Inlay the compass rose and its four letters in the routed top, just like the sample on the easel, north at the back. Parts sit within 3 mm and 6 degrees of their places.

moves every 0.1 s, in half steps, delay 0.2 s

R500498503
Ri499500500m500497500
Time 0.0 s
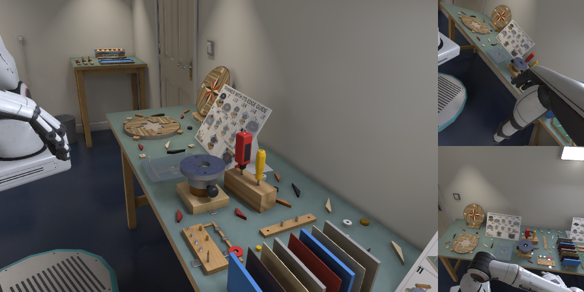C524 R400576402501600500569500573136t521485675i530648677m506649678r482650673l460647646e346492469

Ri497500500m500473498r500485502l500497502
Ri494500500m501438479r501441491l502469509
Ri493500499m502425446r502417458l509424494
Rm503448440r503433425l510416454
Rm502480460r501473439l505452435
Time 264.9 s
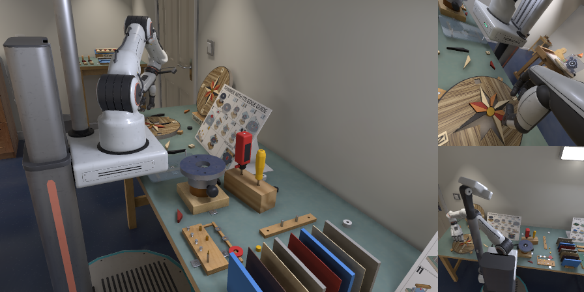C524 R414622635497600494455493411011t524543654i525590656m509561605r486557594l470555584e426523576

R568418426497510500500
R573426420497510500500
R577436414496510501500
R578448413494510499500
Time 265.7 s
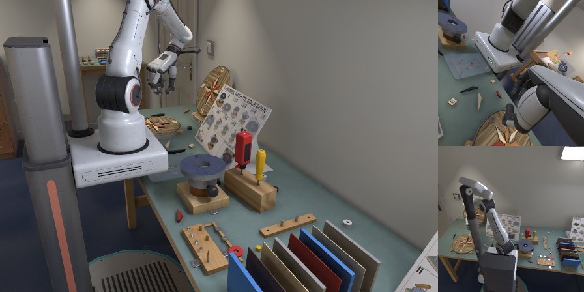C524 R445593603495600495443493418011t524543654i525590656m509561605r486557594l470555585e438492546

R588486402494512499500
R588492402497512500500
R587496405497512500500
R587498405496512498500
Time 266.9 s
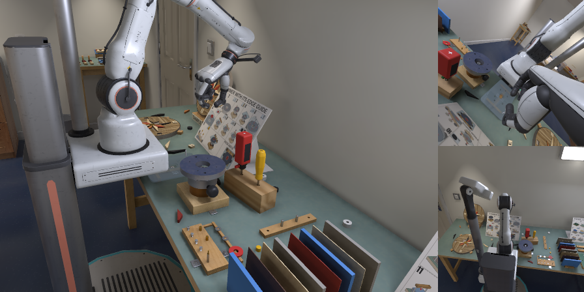C524 R501589543492600497423492436011t524543654i525590656m509561605r486557594l470555585e452482517

R584500407498512497500
R580502412498512497500
R573502420497508500500
R561502430497506500500
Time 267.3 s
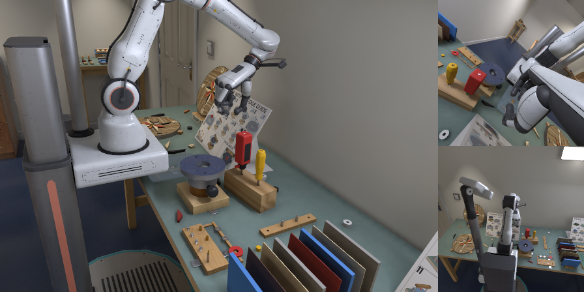C524 R520589523492600497418492444011t524543654i525590656m509561605r486557594l470555585e461485513

R547500445498506497500
R536500460498504497500
R527500472498504497500
R516500481
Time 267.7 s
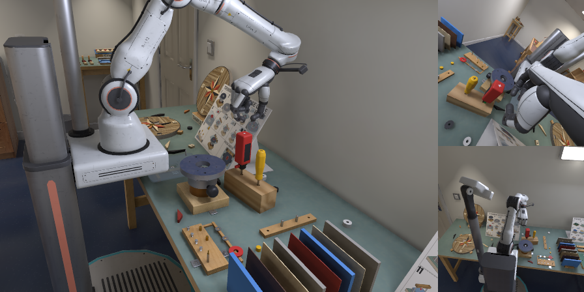C524 R532589510492600497415492448011t524543654i525590656m509561605r486557594l470555585e470489510

hold
R499498496
hold
hold
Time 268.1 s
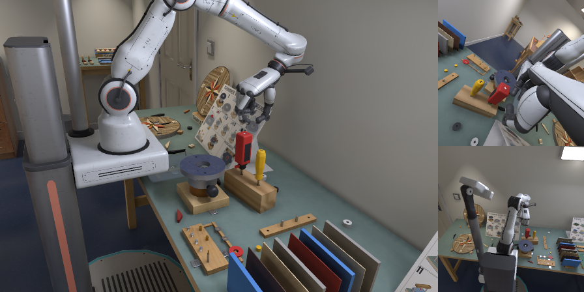C524 R535589507492600497414492449011t524543654i525590656m509561605r486557594l470555585e472490508

hold
hold
hold
R496500501
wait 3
B499502500
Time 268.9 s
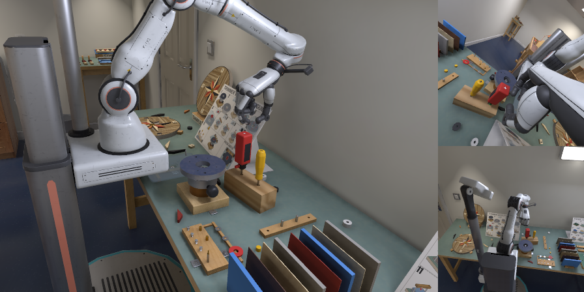C524 R535590507493600496414492449011t524543654i525590656m509561605r486557594l470555585e472490508

B496506500
B492513500
R496496501500500500500 B487521500
B483528500
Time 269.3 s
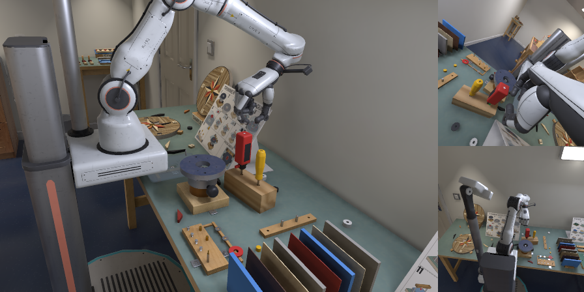C524 R533590508493600496414492449011t524543654i525590656m509561605r486557594l470555585e471490509

B479535501
B475540501
B472546501
B469550501
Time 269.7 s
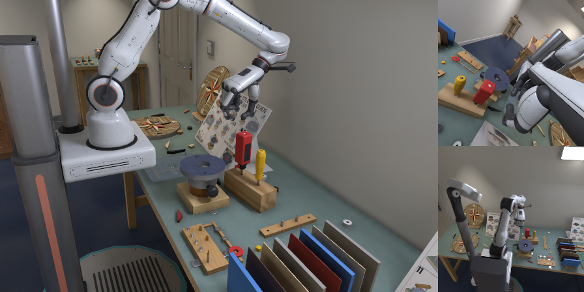C524 R520589516492600497414492449011t524543654i525590656m509561605r486557594l470555585e460490516

B468553501
R499500498 B465557500
B464559500
B463560501
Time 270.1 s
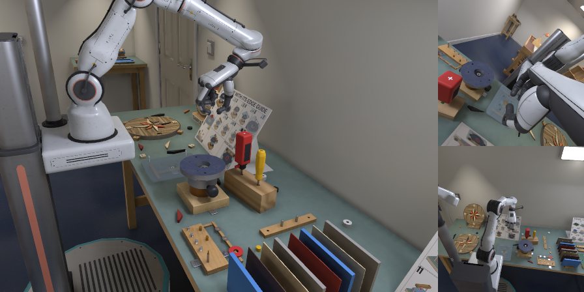C524 R498589530492600496415492449011t524543654i525590656m509561605r486557594l470555585e438490529

B463560501
B463559501
B464558501
B466556501
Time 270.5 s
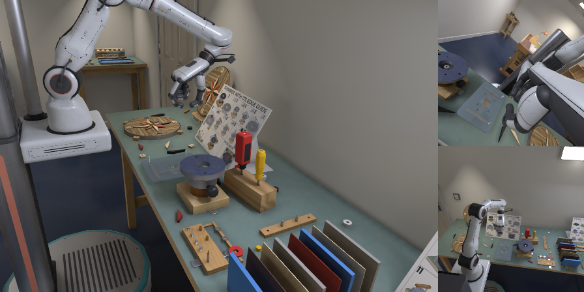C524 R472589546493600496415492449011t524543654i525590656m509561605r486557594l470555585e412490545

B468553501
B469550501
B472546501
B475540500
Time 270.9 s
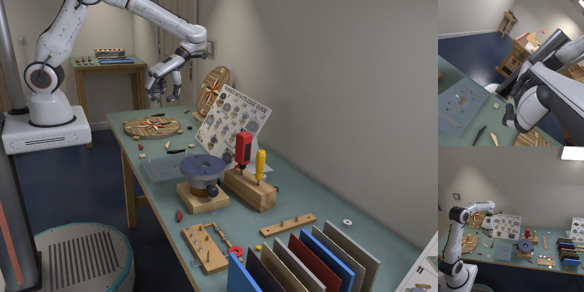C524 R448589561493600496415492448011t524543654i525590656m509561605r486557594l470555585e388490560

B479534500
B483527501
B487521501
B492514500
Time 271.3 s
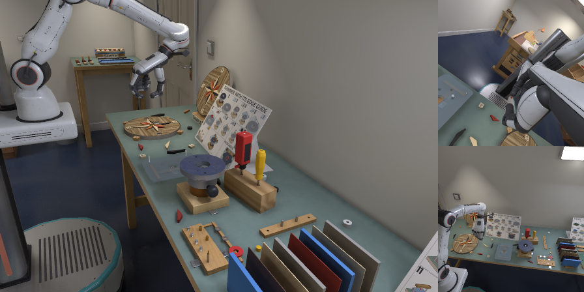C524 R431589571493600496415492448011t524543654i525590656m509561605r486557594l470555585e370490571

hold
hold
hold
hold
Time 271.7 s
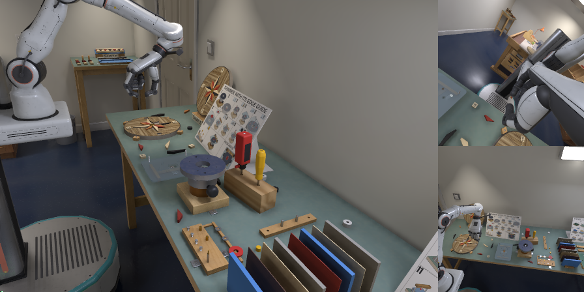C524 R426589575493600496415492448011t524543654i525590656m509561605r486557594l470555585e363490575

hold
hold
R497502500
R499510498e500512500
R499522498e500524500
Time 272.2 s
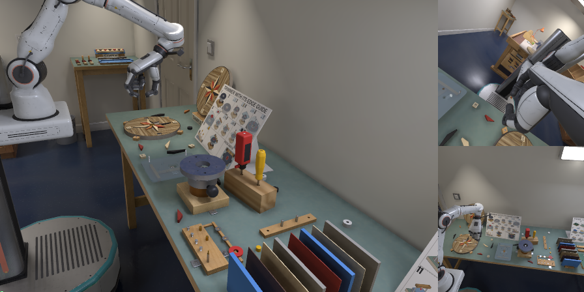C524 R426589574493600496415492448011t524543654i525590656m509561605r486557594l470555585e363490575

R497532500e500534500
R497538500e500538500
R497548500e503542500
R499548498e503542500
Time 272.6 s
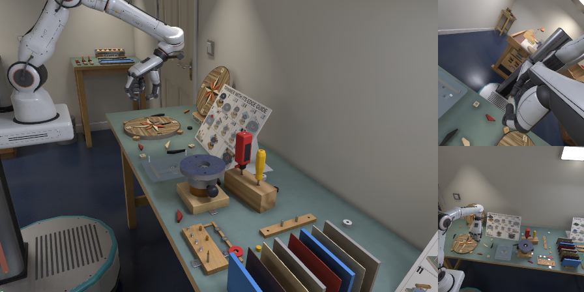C524 R426594574493600496415492448011t524543654i525590656m509561605r486557594l470555585e364494575

R499542498e500542500
R497538500e499540498
R497538500e497540500
R497538500e500542500
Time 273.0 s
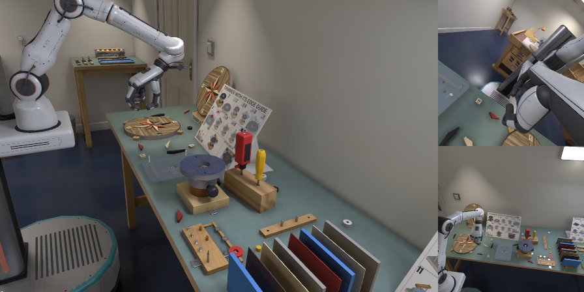C524 R426604574493600496415492448011t524543654i525590656m509561605r486557594l470555585e364504575

R499538498e500542500
R499542498e500542500
R499540498e500542500
R497540500e500542500
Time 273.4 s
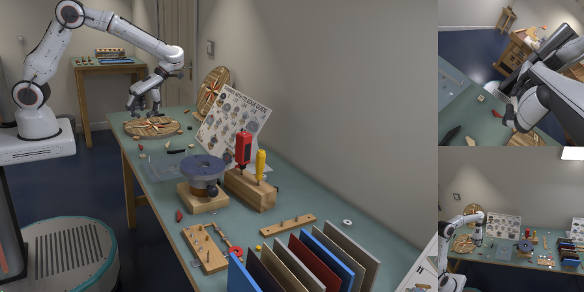C524 R426613574493600496415492448011t524543654i525590656m509561605r486557594l470555585e364513575

R497542500e500542500
R497542500e500542500
R499538498e500542500
R499538498e500542500
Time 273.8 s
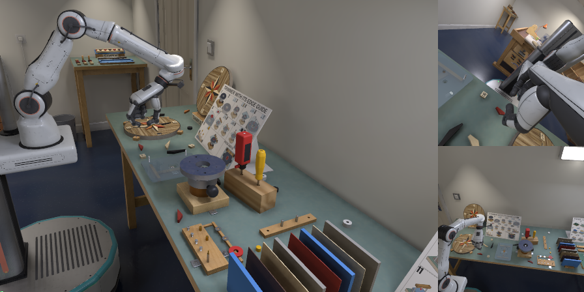C524 R426623574493600496415492448011t524543654i525590656m509561605r486557594l470555585e364522575

R499540498e500540500
R497540500e500540500
R497538500e500540500
R497538500e500540500
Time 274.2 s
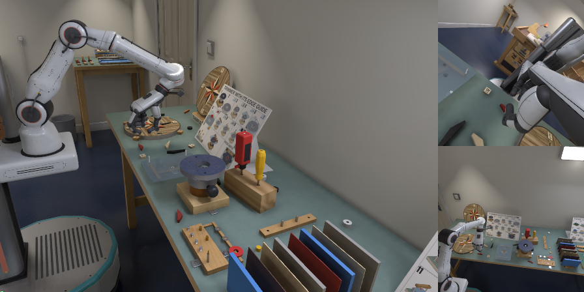C524 R426632574493600496415492448011t524543654i525590656m509561605r486557594l470555585e364531575

R499536498e500540500
R500528500e497538500
R500520500e494532499
R497510500
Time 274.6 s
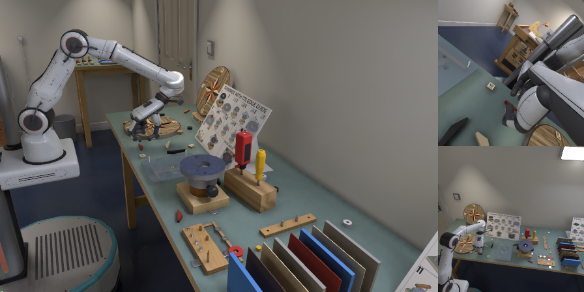C524 R426640574493600496415492448011t524543654i525590656m509561605r486557594l470555585e364539575

hold
hold
hold
hold
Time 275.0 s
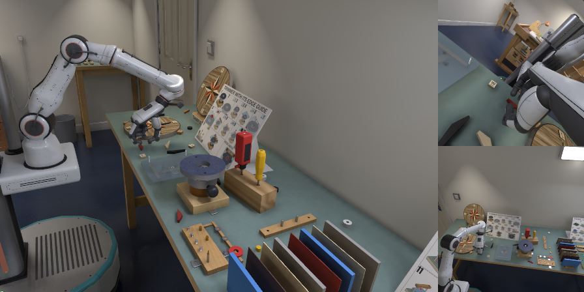C524 R426643574493600496415492448011t524543654i525590656m509561605r486557594l470555585e363544575

R487504509
R474508518500502500500
R472508520
R480508514500502500500
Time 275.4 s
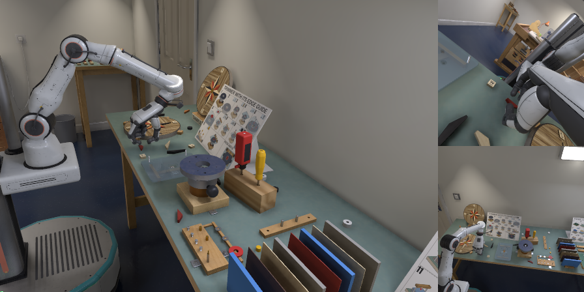C524 R424644576492600496415492448011t524543654i525590656m509561605r486557594l470555585e363543576

R489512508
R496516501
R497514500
R497510500
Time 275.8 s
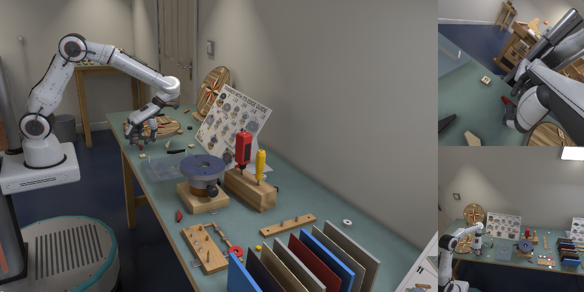C524 R421646579493600496414492450011t524543654i525590656m509561605r486557594l470555585e361542576

hold
R499500498
hold
hold
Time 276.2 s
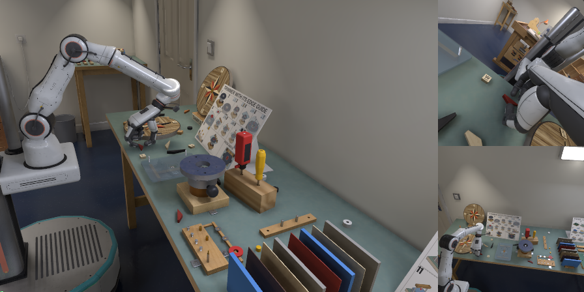C524 R421648579492600496414491450011t524543654i525590656m509561605r486557594l470555585e362543577

hold
hold
R500500497
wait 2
R498498501
hold
Rt500502500i500497500
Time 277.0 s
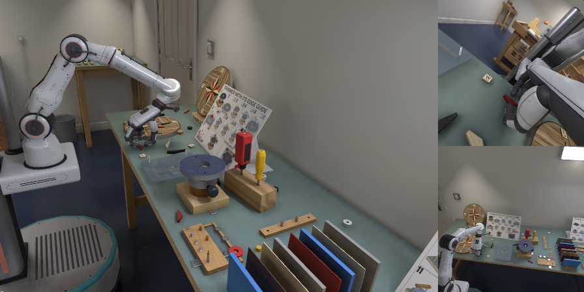C524 R421648578492600496414491450011t524543654i525590656m509561605r486557594l470555585e362543577

Rt500505500i500495500
hold
Ri501495500
Rt501502500i501495500
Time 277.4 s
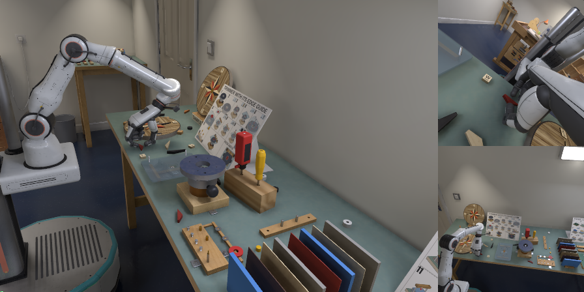C524 R421648579492600496414491450008t524546654i525588657m509561605r486557594l470555585e362543577

Ri500495500
Rt500503500i500495500
Rt500503500i501495500
Rt500499500i500499499
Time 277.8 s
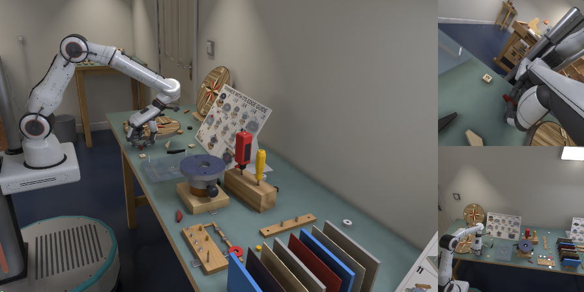C524 R421648579492600496414491450001t525549654i526582657m509561605r486557594l470555585e362543577

R499500498t500501499i500498498m500500499r499501498l501501498
Rm500500497r499501497l501501497
Rt500503499i500498500m500500496r500501496l500501497
Rm500500496l500500498
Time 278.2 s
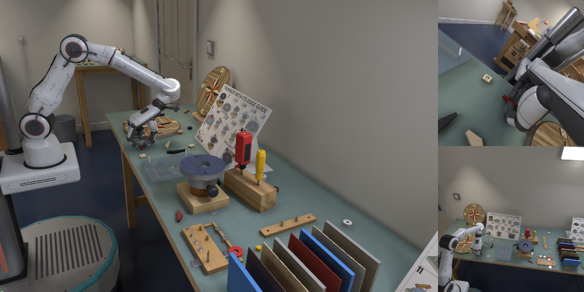C524 R421648579492600496414492450000t524549655i526580657m509561605r486557593l470555584e362543577

Rr500500498l500500498
hold
hold
R499492498
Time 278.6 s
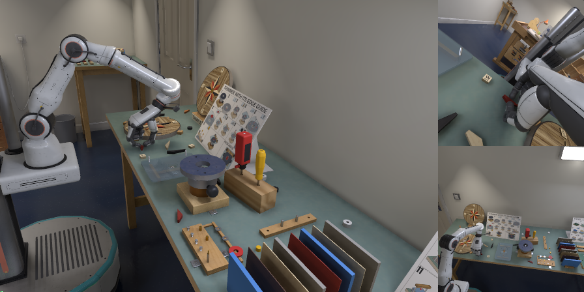C524 R421648578492600496414491450000t524549655i526580657m509562600r486558589l469556580e362543577

R498484501
R497474507502492499500
R496468512500482500500
R495468521499468498500
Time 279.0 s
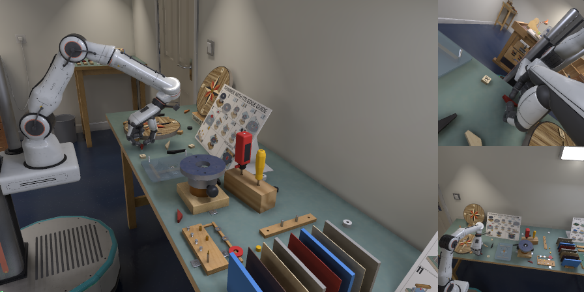C524 R421646579492600496414492449000t524549655i526580657m509562600r486557589l469556580e362543576

R496472529499456498500
R495478538498446501500
R494482543498438501500
R493488546500434500500
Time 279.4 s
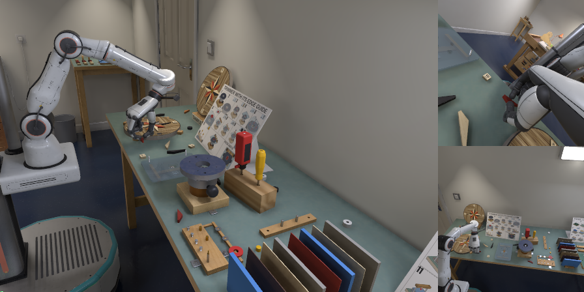C524 R420640584495600495431492428000t524549655i526580658m509562600r486557589l469556580e356540579

R492490547500432500500
R492494547500430500500
R493498549502428499500
R493498546502430499500
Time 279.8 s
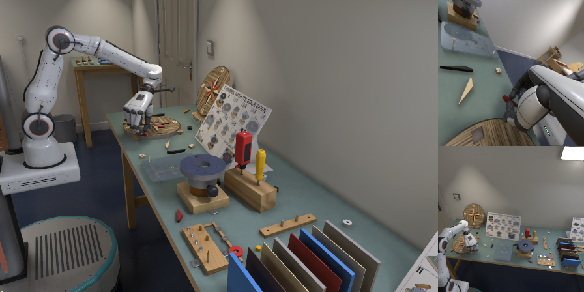C524 R419638594497600492475491403000t524549655i526580658m509562600r486557589l469556580e346536581

R492498547502430499500
R493498546502430499500
R493498546502428499500
R493496546502428499500
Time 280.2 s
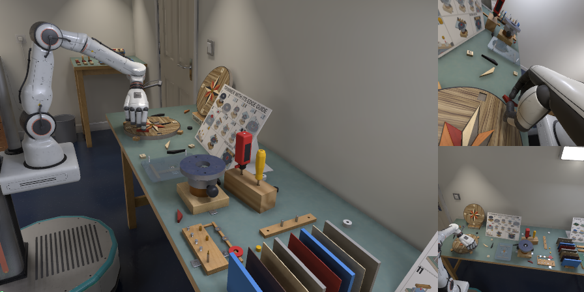C524 R418638604502600492528491404000t524549655i526580658m509562600r486557589l469556580e334533579

R493498546502430499500
R492498545502434499500
R494498541502436499500
R495500535503442500500
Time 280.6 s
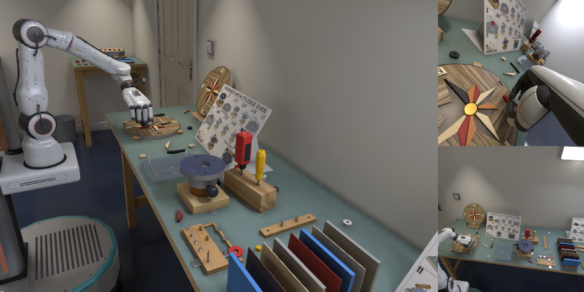C524 R417638615506600493573491432000t524549655i526580658m509562600r486557589l469556580e324530571

R496504529503452500500
R497506524504460499500
R497506517504470499500
R499508508502482499500
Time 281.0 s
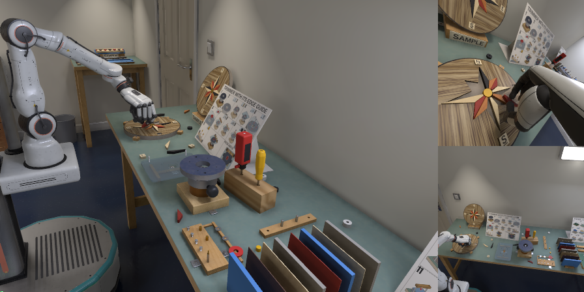C524 R416638623508600495594491468000t524549655i526580658m509562600r486557589l469556580e317530564

R501508504502490499500
R501506502
hold
hold
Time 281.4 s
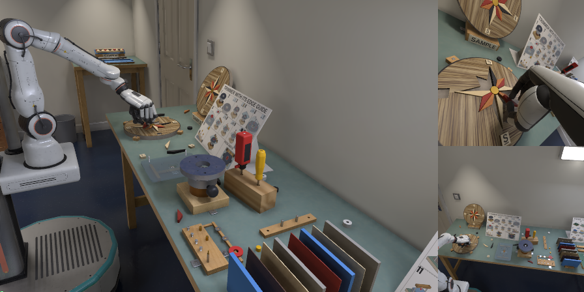C524 R416640625509600497598491481000t524550655i526580658m509562600r486557589l469556580e315530562

hold
R497502500502500496500
R496506501501500492500
R497508500501500492500
R500508500
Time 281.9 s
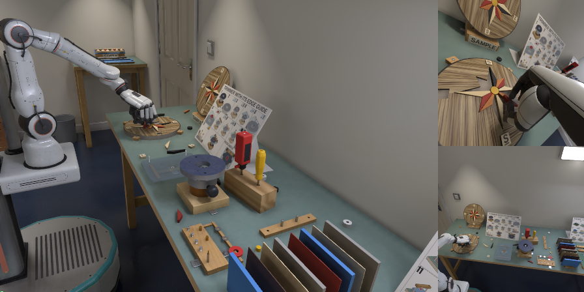C524 R416640626510599498598490480000t524550655i526580658m509562600r486557589l469556580e315530561

R502506503
R505502507
R505500507
R505498507
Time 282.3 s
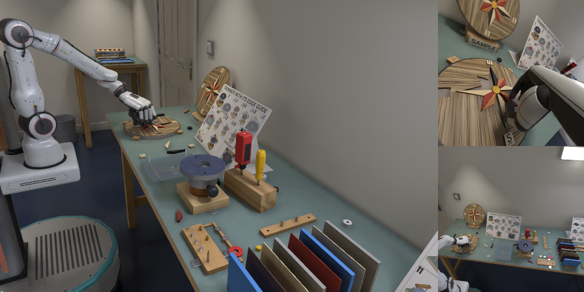C524 R416642626514599499597486480000t524550655i526580658m509562600r486557589l469556580e315530562

R505498507
R505498507
R503500505
R502500503
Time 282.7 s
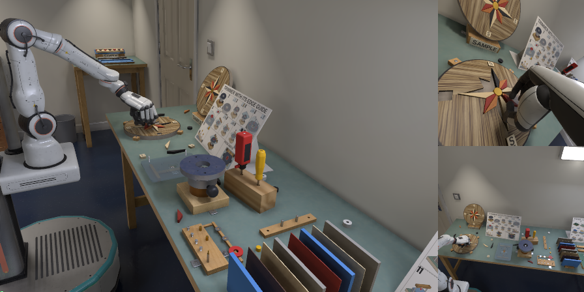C524 R417642628514599499597486480000t524550655i526580658m509562600r486557589l469556580e317530563

R500504500
R499506498
hold
hold
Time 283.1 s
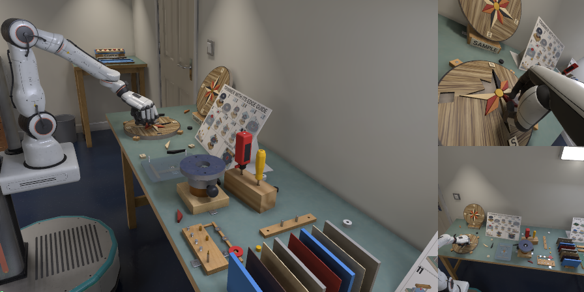C524 R417643629514599499597486480000t524550655i526580658m509562600r486557589l469556580e318530564

R500500497
hold
Rt501501500
Rt500501500i500499500
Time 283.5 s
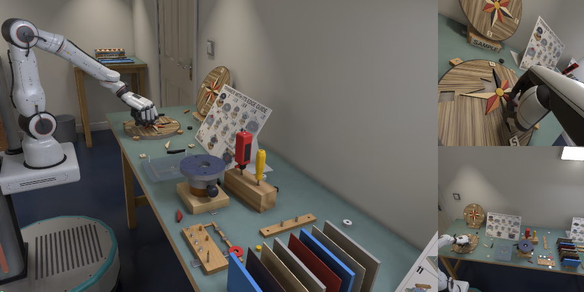C524 R417643629514599499597486480000t524550655i526580657m509562600r486557589l469556580e318530565

R500498500t500499500i500501500
Ri500502500
Rt500497500i500503500
R499500498500498500500t500493500i499509500m500500503r500500502l500500502
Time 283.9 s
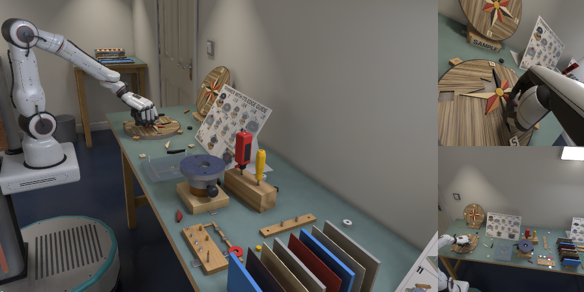C524 R417643629514599499597486480000t524550655i526580658m509562600r486557589l469556580e318530565

Rt500491500i499511499r500500503
R500494497t500494500i499508499m499500503r500500503l500500502
R502488499t500496500m499500503r500500503l501500502
R508482494501504502500t500499500
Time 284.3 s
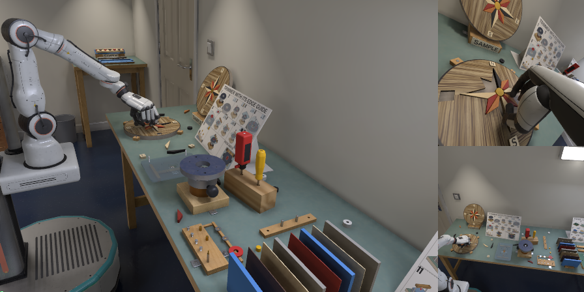C524 R417643629514599499597486481011t524543655i525589657m509561602r486557590l469556582e318530565

R517480486501506502500t500501500l501499502
R537486472503510500500
R554494462504514499500
R569500452504518499500
